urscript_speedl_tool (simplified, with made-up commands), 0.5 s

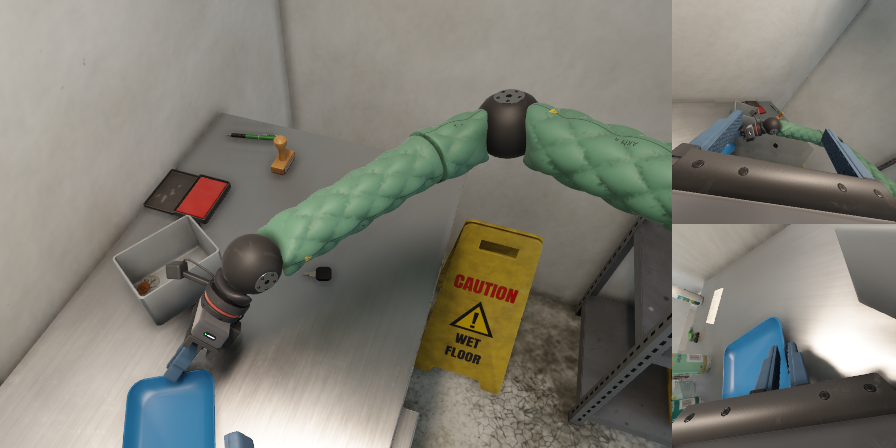R -262 718 309, -61 62 -49, -15 52 84, 13. L -121 351 68, -22 13 97, 89 -38 26, 110. Camera 1648, -2 77 63, 100 2 0

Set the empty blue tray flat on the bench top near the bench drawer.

right: speedl(in_tool([0.035, -0.032, -0.186, 0.00, 0.01, 0.00]), a=5)
right: rq_move(133)
left: speedl(in_tool([0.000, 0.002, 0.000, 0.00, 0.00, 0.00]), a=5)
left: rq_move(0)
